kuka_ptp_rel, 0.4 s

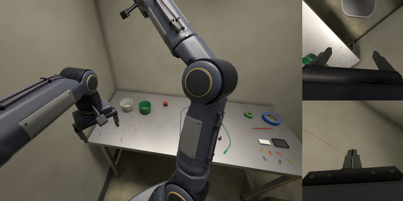R joints -12 17 -11 46 -40 39 74, 642 -409 711, 92 -35 -17, 34 49 81, 3. L joints -52 31 -7 81 -10 83 48, 373 -59 361, 0 0 -100, 0 100 0, 110. Torso joints 529. Camera 40 -50 769, 60 -43 -67, -58 -81 0

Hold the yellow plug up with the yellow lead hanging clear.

R: PTP_REL {A1 0.10, A2 -0.75, A3 -0.43, A4 3.02, A5 0.02, A6 -0.08, A7 0.89}
R: GRIP(0.5)
